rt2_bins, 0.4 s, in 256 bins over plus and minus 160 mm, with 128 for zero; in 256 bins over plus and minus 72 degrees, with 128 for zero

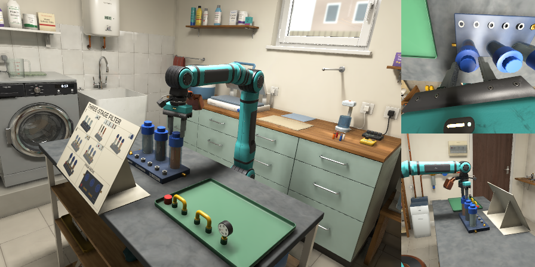R 492 404 1042, 0 0 -100, 82 -58 0, 46. Base. Camera 528 1410 1378, -13 -94 -31, -99 11 7

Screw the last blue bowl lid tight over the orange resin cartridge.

0 128 129 128 128 128 212 147 128 128 128
